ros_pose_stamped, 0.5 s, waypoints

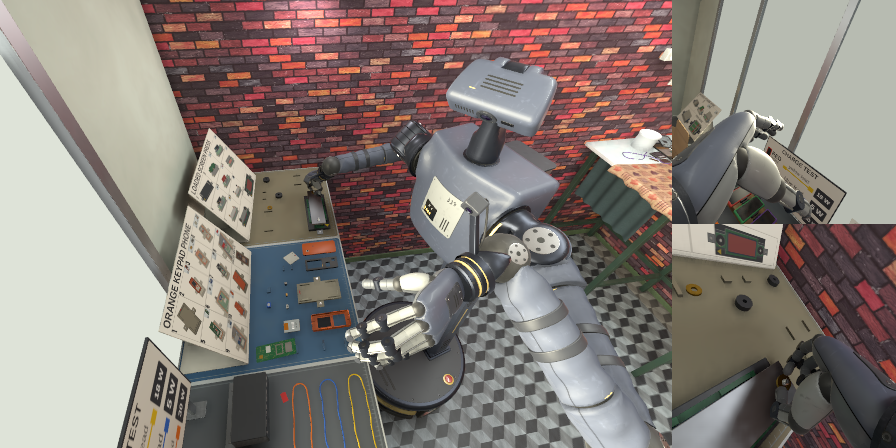R 258 -583 888, 0 0 -100, 26 -97 0, 8, tips 17 30 107, 18 62 108, 6 45 64, -10 42 57, -22 41 52. L 484 245 1408, 80 -46 -38, -58 -73 -35, 96, tips 15 12 123, 21 -106 124, 4 -106 125, -13 -107 122, -28 -104 102. Base. Camera 613 428 1805, -29 -63 -72, -91 40 1
right_pose: {position: {x: 0.2577, y: -0.5826, z: 0.8884}, orientation: {x: -0.992, y: -0.129, z: 0.000, w: 0.001}}
right_gripper: {position: 0.0083}
right_thumb: {thumb_x: 0.0174, thumb_y: 0.0300, thumb_z: 0.1069}
right_index: {index_x: 0.0181, index_y: 0.0622, index_z: 0.1079}
right_middle: {middle_x: 0.0061, middle_y: 0.0446, middle_z: 0.0639}
right_ring: {ring_x: -0.0104, ring_y: 0.0421, ring_z: 0.0568}
right_little: {little_x: -0.0217, little_y: 0.0412, little_z: 0.0520}
left_pose: {position: {x: 0.4836, y: 0.2451, z: 1.4084}, orientation: {x: 0.747, y: -0.364, z: 0.556, w: 0.035}}
left_gripper: {position: 0.0960}
left_thumb: {thumb_x: 0.0150, thumb_y: 0.0120, thumb_z: 0.1231}
left_index: {index_x: 0.0211, index_y: -0.1056, index_z: 0.1242}
left_middle: {middle_x: 0.0040, middle_y: -0.1062, middle_z: 0.1253}
left_ring: {ring_x: -0.0126, ring_y: -0.1069, ring_z: 0.1215}
left_little: {little_x: -0.0281, little_y: -0.1044, little_z: 0.1022}
base: {forward: 0.0000, left: 0.0000, turn_left: 0.000}

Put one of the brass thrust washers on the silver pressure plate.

right_pose: {position: {x: 0.2578, y: -0.5826, z: 0.8863}, orientation: {x: -0.992, y: -0.129, z: 0.000, w: 0.001}}
right_gripper: {position: 0.0062}
right_thumb: {thumb_x: 0.0173, thumb_y: 0.0311, thumb_z: 0.1068}
right_index: {index_x: 0.0181, index_y: 0.0612, index_z: 0.1079}
right_middle: {middle_x: 0.0061, middle_y: 0.0446, middle_z: 0.0638}
right_ring: {ring_x: -0.0106, ring_y: 0.0424, ring_z: 0.0565}
right_little: {little_x: -0.0212, little_y: 0.0411, little_z: 0.0523}
left_pose: {position: {x: 0.4836, y: 0.2449, z: 1.4085}, orientation: {x: 0.747, y: -0.364, z: 0.556, w: 0.034}}
